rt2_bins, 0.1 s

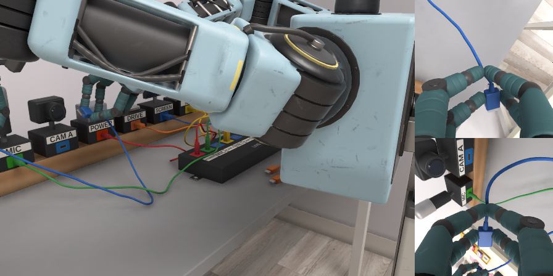R 507 83 175, 60 36 -72, -76 -1 -64, 0, tips 19 -1 130, 19 8 131, -19 16 131, -19 -13 130. L 517 314 180, -7 9 -99, -37 92 11, 0, tips 19 6 130, 19 -7 129, -19 -4 128, -19 27 134. Base. Camera -56 621 369, 47 -82 -32, -87 -50 0

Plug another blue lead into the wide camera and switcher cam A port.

0 128 128 128 128 128 129 255 128 128 128 128 128 128 128 128 128 128 128 128 128 128 128 128 128 128 255 128 128 128 128 128 128 128 128 128 128 128 128 128 128 128
